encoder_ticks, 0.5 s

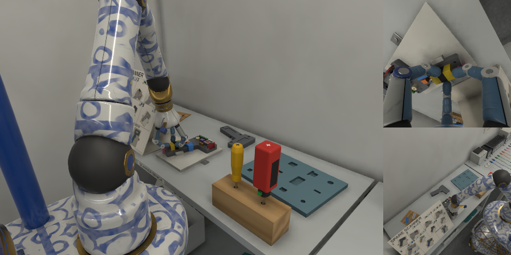R joints -41 31 2 111 -12 33 -55, 409 293 844, 13 -1 -99, -30 95 -4, 26, tips 0 -22 132, 16 10 131, -19 11 132. Torso joints 497. Base. Camera -70 -424 1303, 57 71 -42, 77 -64 -5
1578,2402,2071,3314,1915,2422,1420,26,0,-22,132,16,10,131,-19,11,132,497,0,0,2048

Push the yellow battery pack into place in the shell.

1577,2404,2070,3314,1914,2420,1421,27,0,-23,132,17,11,131,-20,12,132,497,0,0,2048
